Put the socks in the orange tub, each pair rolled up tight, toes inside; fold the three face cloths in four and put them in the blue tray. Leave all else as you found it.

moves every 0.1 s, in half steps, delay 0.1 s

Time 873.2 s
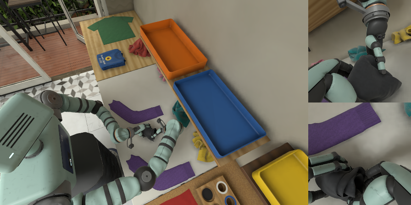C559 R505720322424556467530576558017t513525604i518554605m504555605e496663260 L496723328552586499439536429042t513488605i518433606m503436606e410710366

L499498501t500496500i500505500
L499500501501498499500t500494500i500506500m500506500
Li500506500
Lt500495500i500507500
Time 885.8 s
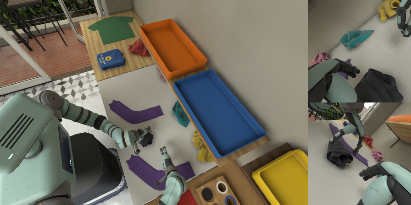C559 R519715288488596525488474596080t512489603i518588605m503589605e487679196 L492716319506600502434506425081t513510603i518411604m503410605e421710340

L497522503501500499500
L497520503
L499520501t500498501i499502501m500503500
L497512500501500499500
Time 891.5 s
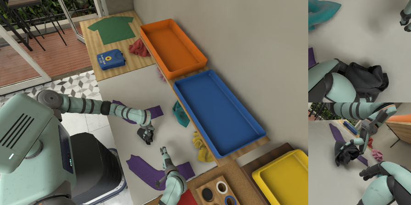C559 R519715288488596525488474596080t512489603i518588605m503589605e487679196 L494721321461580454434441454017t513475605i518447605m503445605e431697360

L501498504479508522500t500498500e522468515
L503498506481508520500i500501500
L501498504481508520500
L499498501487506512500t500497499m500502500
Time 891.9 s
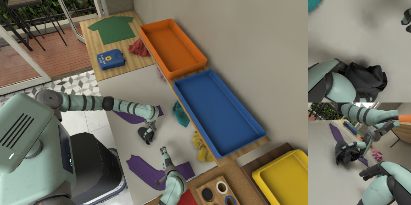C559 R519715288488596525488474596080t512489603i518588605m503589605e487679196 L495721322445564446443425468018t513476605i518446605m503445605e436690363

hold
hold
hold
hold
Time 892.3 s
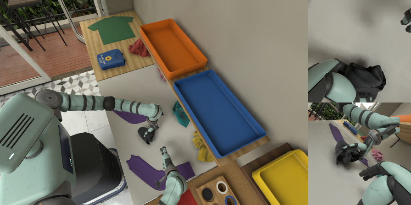C559 R519715288488596525488474596080t512489603i518588605m503589605e487679196 L495720322440558444446420474017t513475605i518446606m503446606e437689362

hold
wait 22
L498484504506498497500
L500474506513498494500t500498500
L498470504515498492500t500494499i500505499m500503499
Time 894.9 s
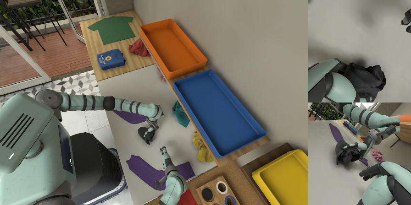C559 R519715288488596525488474596080t512489603i518588605m503589605e487679196 L495720322441559445446421472017t513475605i518446606m503446606e438689363

L498466507516498491500t500489497i499507498m500504498
L498448513518500487500t501487496i499509497m500505498
L498430518521500481500t501489497i499506498
L498420521522500477500t501492498
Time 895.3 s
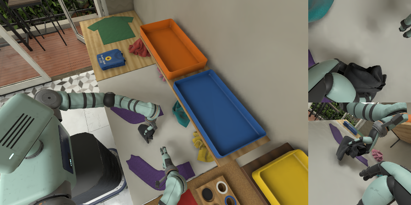C559 R519715288488596525488473596080t512489603i518588605m503589605e487679196 L495712324447571452440430462013t513473604i517448605m503447605e439684367

L496426520521500478500i500505499e509440540
L497452511513500488500m500503499
L497482506t501493498i500505499
Lt500494498i500504498
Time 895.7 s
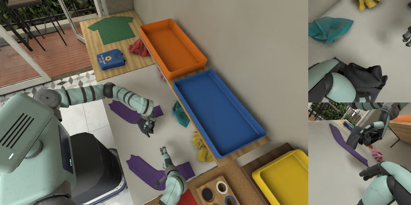C559 R519715288488596525488473596080t512489603i518588605m503589605e487679196 L496699328459583464431445453013t513473604i517448605m503447605e440673375

Lt500495499i500503499
Lt500496499m500502499
Lt501494498i500504499m500503499
Lt501492498i500505499
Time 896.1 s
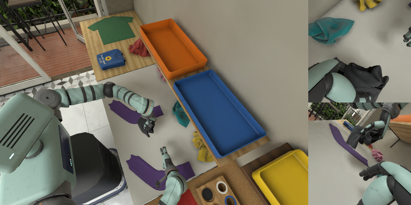C559 R519715288488596525488474596080t512489603i518588605m503589605e487679196 L496699328458583464431445453014t513474604i518448605m503447605e440672376

hold
Lt501491498i500506498m500504499
hold
Lt500493498i500505498
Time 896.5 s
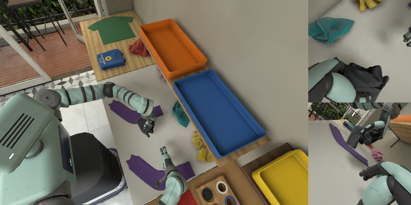C559 R519715288488596525488474596080t512489603i518588605m503589605e487679196 L496699328458583464431445453013t513473604i518448605m503447605e440672376

Lt500494499i500503499m500503499
Lt500496499m500502499
Li500502499
Lt500496499i500502500
Lt500497499
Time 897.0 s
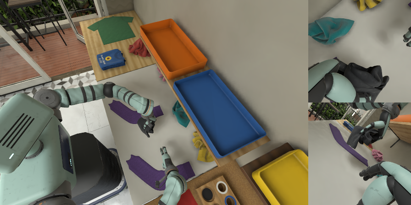C559 R519715288488596525488474596080t512489603i518588605m503589605e487679196 L496699328458583464431445453014t513474605i518448605m503447605e440672376

Lt500495499
Lt500496499
hold
Lt500497499
Li500502499
hold
L498478507503502497500t500496499
L499448517509502492500t501492498i499504499m501503499
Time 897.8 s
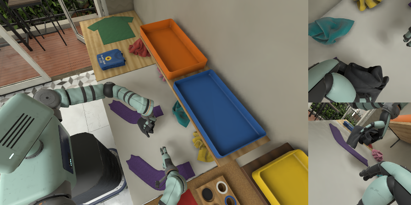C559 R519715288488596525488474596080t512489603i518588605m503589605e487679196 L496698328458584464431445453015t513475604i518448605m503447605e440672376

L500430524510502488500t501489497i499506498m501504498e504438526
L499428525510502488500t501488497i499507498
L497428527512502489500
L499428525512502489500m500504499
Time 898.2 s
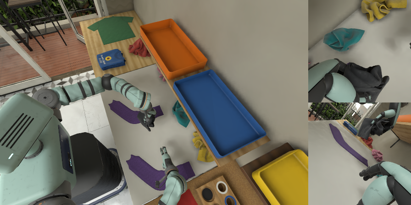C559 R519715288488596525488474596080t512489603i518588605m503589605e487679196 L497685333465589471426455450012t513472604i517448605m504447605e441661381

L500428524510502488500t501491497
L500428527512504486500t501492498i500506498e495440515
L499428528513504488500t501493499i500505499m500504499e494442514
L499428525512502489500t500495499m500503499e495450507
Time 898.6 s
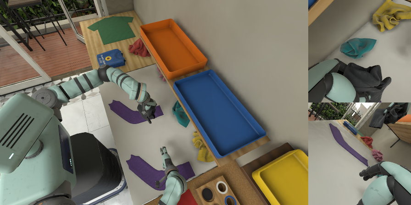C559 R519715288488596525488474596080t512489603i518588605m503589605e487679196 L498669340474594481421467448012t513472604i517448605m504447606e440647385

L500426527512502486500t500495499i500504499e494458505
L503424533513504485500t500496499e490460507
L504426537513504485500i500503499e485454508
L505426538512504484500t500497499
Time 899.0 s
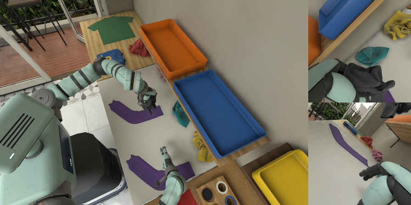C559 R519715288488596525488473596080t512489603i518588605m503589605e487679196 L499654346483598490417480447013t513473605i518448605m504447606e438636387

L505426538514504482500i500502499
L505426538515504484500t500497499m500502499
L505424538515504484500i500502500
L504424537514504482500
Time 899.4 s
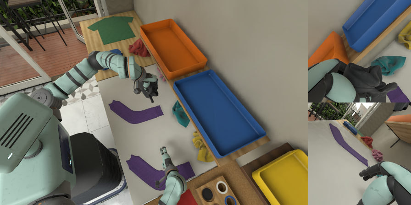C559 R519715288488596525488474596080t512489603i518588605m503589605e487679196 L501638355495600500414496449014t513474605i518448605m504447606e435628389

L504426537514504482500t500495499i500503499m500503499
L504426537514504482500
L511438542512504484500t500496499i500503499m500502499
L523460549511504485500i500502500
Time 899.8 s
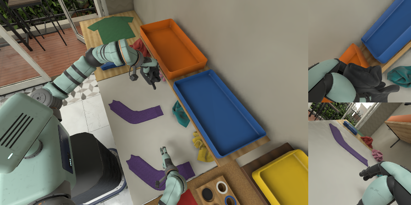C559 R519715288488596525488474596080t512489603i518588605m503589605e487679196 L504622364509599510413512452014t513474605i518448605m504447605e433624389

L532474552509504486500
L534478553508504485500
L533478554508504485500
L532476552509504483500t500497499
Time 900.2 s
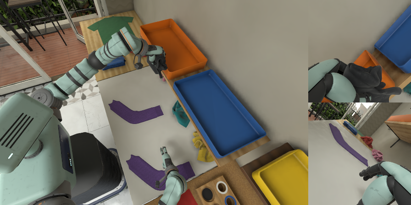C559 R519715289488596525488474596080t512489603i518588605m503589605e487679196 L512616375519597515414524456014t513474604i518448606m504447605e435627388

L532476552509504483500t500497500
L532476552508504485500m500502500
L533486548506504489500
L538504541t500497499
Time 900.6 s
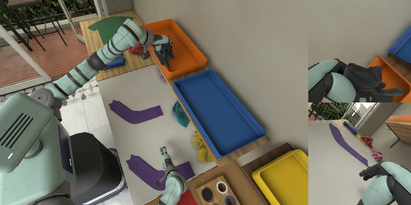C559 R519715288488596525488474596080t512489603i518588605m503589605e487679196 L520612387529594519415535460015t513475605i518448606m504447606e436629388

L544514536502502496500
L545518535501504499500
L542518535501504499500
L541516533
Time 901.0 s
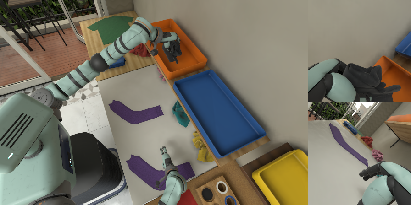C559 R519715288488596525488474596080t512489603i518588605m503589605e487679196 L530615396530593520415536462015t513475605i518448606m504447606e438628385

L537520529499502499500
L532530520499504501500
L529536514499502501500
L528538513499502501500
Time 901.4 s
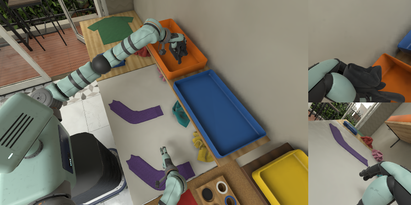C559 R519715288488596525488474596080t512489603i518588605m503589605e487679196 L539622401530594518413535464015t513475605i518448606m504447606e442627380

L518526508499502501500
L506508503
L496498498500500500500
hold
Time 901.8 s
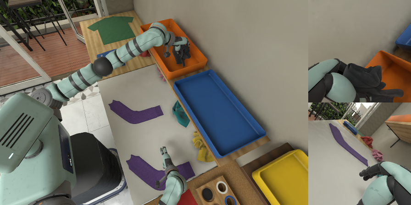C559 R519715288488596525488474596080t512489603i518588605m503589605e487679196 L543626403529594518413534464015t513475605i518448606m504447606e444625376

hold
hold
hold
L493498498
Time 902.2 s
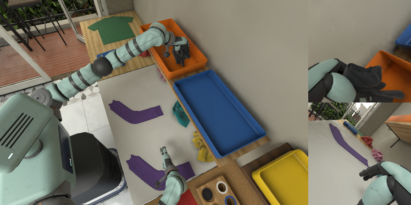C559 R519715288488596525488474596080t512489603i518588605m503589605e487679196 L543626403529594517413533464015t513475605i518448606m504447606e444625376

L490498498
hold
hold
L496500498
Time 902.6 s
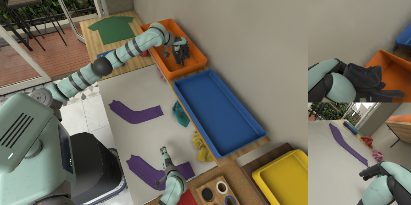C559 R519715288488596525488474596080t512489603i518588605m503589605e487679196 L542626403529594518413533464015t513475605i518448606m504447606e444626376

L492506497498500504500
L487514495498500507500
L485518495497500508500
L485518495495500507500
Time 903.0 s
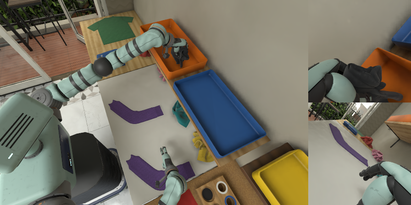C559 R519715288488596525488474596080t512489603i518588605m503589605e487679196 L541629402526595517412530464015t513475605i518448606m504447606e444627377

L483514494495500507500
L482512495495500507500
L482512495493500507500
L480512493493500507500
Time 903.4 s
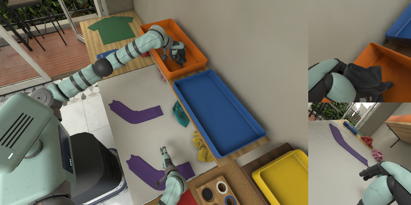C559 R519715288488596525488474596080t512489603i518588605m503589605e487679196 L539633401520597513410524463015t513475605i518448606m504447606e443630379

L480512493494500505500
L483512494494498505500
L485512495494500505500
L487512495493500504500
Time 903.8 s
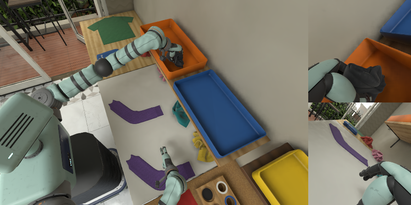C559 R519715288488596525488474596080t512489603i518588605m503589605e487679196 L535636400516598509410518461015t513475605i518448606m504447606e442632381

L487512495491500505500
L486512497491500505500
L486512497494500505500
L487510495494500505500
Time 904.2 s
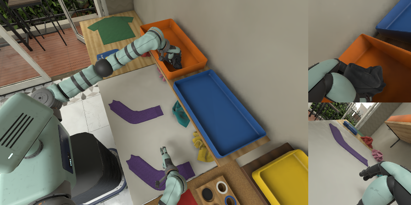C559 R519715288488596525488474596080t512489603i518588605m503589605e487679196 L533639399512599503409513460015t513475605i518448606m504447606e442634382

L492506497
hold
hold
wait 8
L496502501499500501500
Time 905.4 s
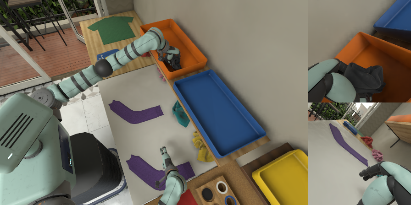C559 R519715288488596525488474596080t512489603i518588605m503589605e487679196 L532640398511599501409510460015t513475605i518448606m504448606e442635382

L496506501496500504500
L497510500494500508500
L499512501492500510500
L499514501492502510500
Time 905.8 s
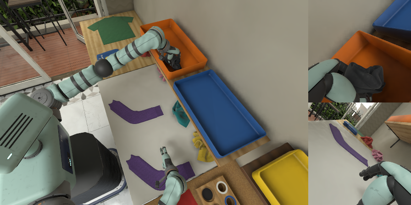C559 R519715288488596525488474596080t512489603i518588605m503589605e487679196 L532641398507600498408506460015t513475605i518448606m504448605e443633380

L499514501
L497514503498500504500t500495499
L497514503t500494499i500503499m500501501
Lt500493499m500502501
